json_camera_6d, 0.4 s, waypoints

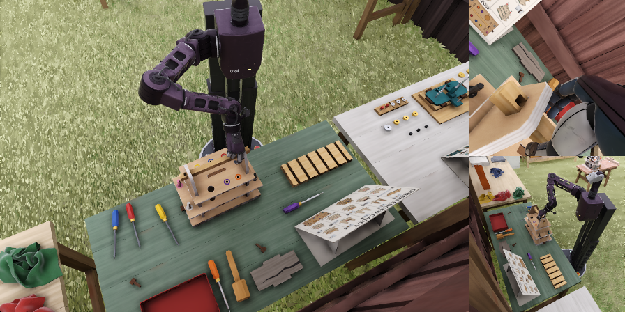R 0 -2 1143, -22 54 81, 43 80 -42, 38, tips 13 14 104, 20 65 105, 6 65 105, -8 34 55, -18 33 50. Base. Camera 1300, 1 -50 -87
{"arm": {"position": [0.000, -0.002, 1.143], "rotation": [0.878, -0.255, 0.405, 0.426, 0.802, -0.418], "gripper": 0.038, "thumb": [0.013, 0.014, 0.104], "index": [0.020, 0.065, 0.105], "middle": [0.006, 0.065, 0.105], "ring": [-0.008, 0.034, 0.055], "little": [-0.018, 0.033, 0.050]}, "base": [0.000, 0.000, 0.000]}

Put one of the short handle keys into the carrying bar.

{"arm": {"position": [-0.017, -0.035, 1.102], "rotation": [0.878, -0.255, 0.406, 0.426, 0.802, -0.418], "gripper": 0.038, "thumb": [0.012, 0.013, 0.104], "index": [0.020, 0.064, 0.105], "middle": [0.005, 0.065, 0.105], "ring": [-0.008, 0.034, 0.055], "little": [-0.018, 0.033, 0.050]}, "base": [0.000, 0.000, 0.000]}
